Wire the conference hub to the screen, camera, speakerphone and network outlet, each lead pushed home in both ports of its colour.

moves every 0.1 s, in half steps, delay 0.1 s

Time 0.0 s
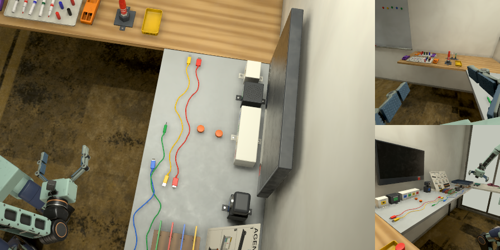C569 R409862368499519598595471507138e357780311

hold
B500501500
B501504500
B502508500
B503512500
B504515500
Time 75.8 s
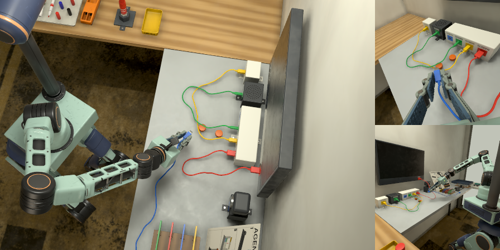C569 R510903396552564557574501432016e406814321

R556500544499538498500
R552502550500538500500
R546502551498536501500e576440605
R543502554498536501500e572444621
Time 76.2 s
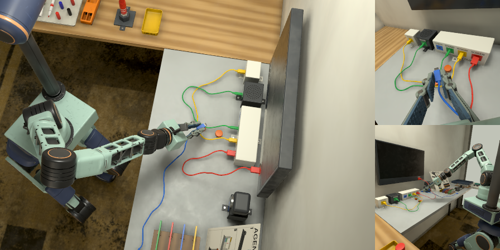C569 R523903406565564541552501415016e422802335

R541500557498536501500e565454625
R540502557500536500500e561466626
R539506555500536500500e557480619
R542512552498536501500e558500606
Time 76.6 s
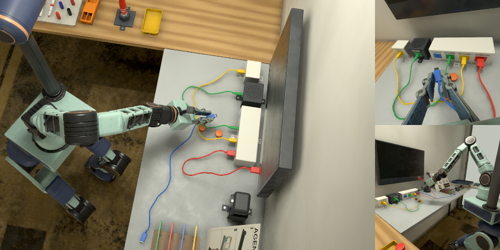C569 R532904417574563522527501404016e437793361

R545522547499536502500e560518593
R545534535501536502500e563534575
R547540524500534500500
R541542513500530500500
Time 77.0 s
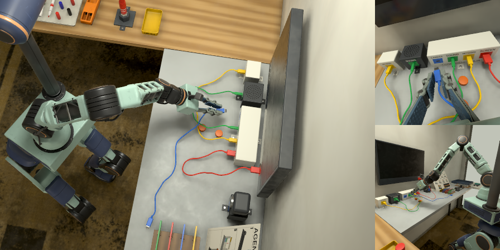C569 R542909426577564500500501400016e450796381

R532538503500524500500
R522530498500514500500
R514520498500506500500
R508510498
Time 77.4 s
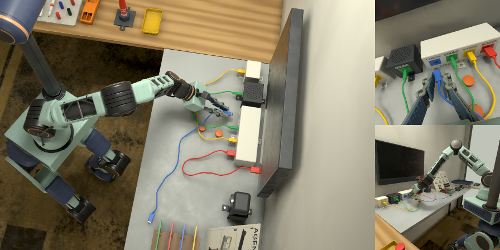C569 R549916427576564488485500401016e460805389

hold
hold
hold
R506502500
R515504500
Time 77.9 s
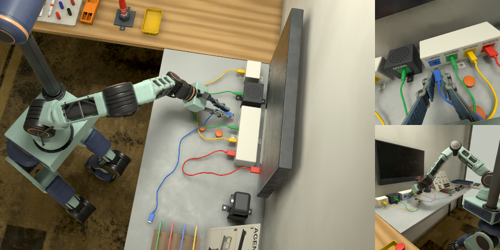C569 R549917427576564488484500401016e461807389

R525508499498498499500
R530508497
R522504498
R514500498
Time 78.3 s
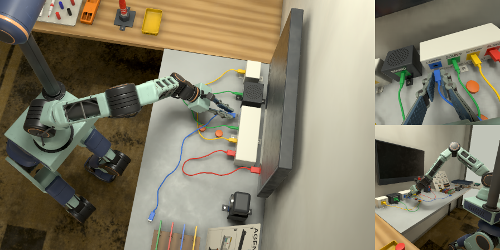C569 R554918426577563488485499401016e463809389

R510500499
R512498499
R513498496499500498500
R519496493499500496500
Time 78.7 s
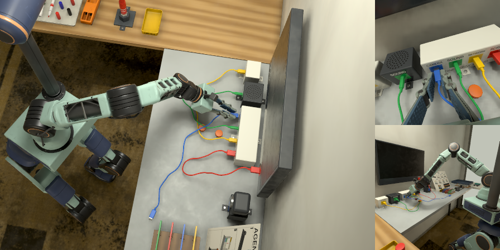C569 R556918426576563488485499401016e463810390

R524494491498502494500
R530492487498502492500
R535490486
R533488484499502490500
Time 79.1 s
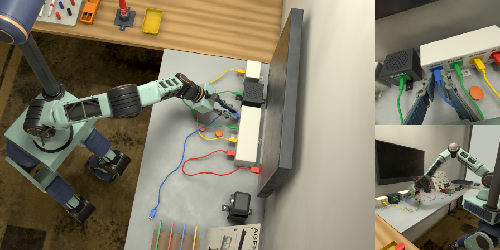C569 R558918426577563488485499401016e464811390

R535488484
hold
hold
R516494491499500496500
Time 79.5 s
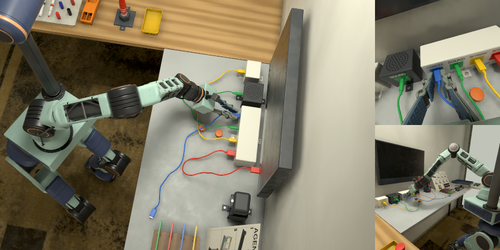C569 R558918426577563488485499401016e464811390

R504498499499500498500
R500498500499500498500
R500500500500500500525
hold
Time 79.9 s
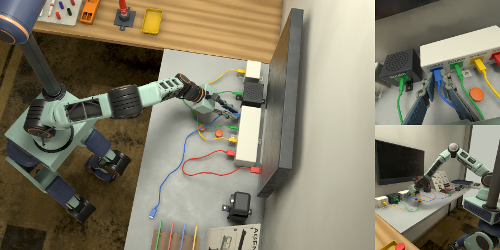C569 R558918426577563488486499401016e464811389

hold
hold
hold
hold
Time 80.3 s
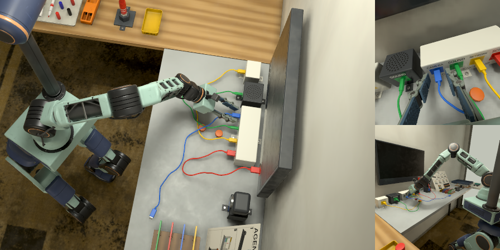C569 R558918426576563488485499401041e464811389

R498498499
R492488500500502500500
R484476501500506500500
R466462499500518500500
R452450493500528500503
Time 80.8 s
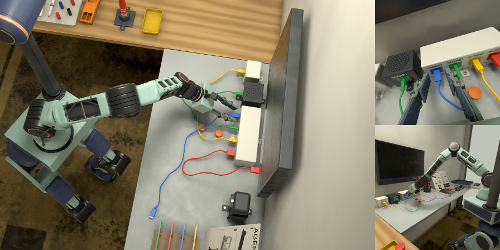C569 R556916426576563487483499401041e462809390

R441448477500534500500
R439458462501536502500
R443472448501536502500
R447484438499538502500
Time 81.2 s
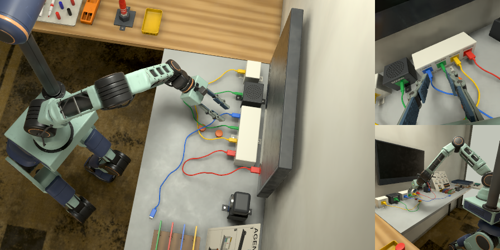C569 R544905421571563470461500408044e455800394

R446492430499538502500
R450496427499538502503
R451500425500538500500
R451502425500538500500
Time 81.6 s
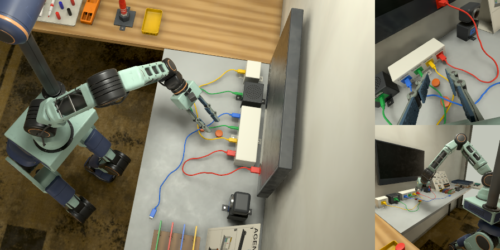C569 R533903407560564452438500421046e451796393

R452500427501536502500
R452502427501538502500
R452502428500538500500
R452500428498536501503
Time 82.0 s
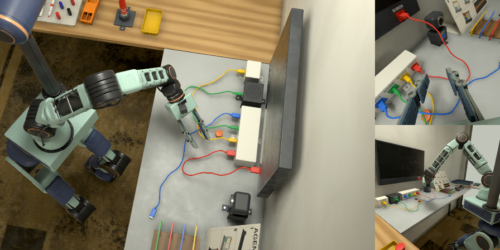C569 R522903391545564438419500442047e449794391

R452498428499536502500
R453500430501536502504
R452500428500536500500e495500474
R452500428500536500500
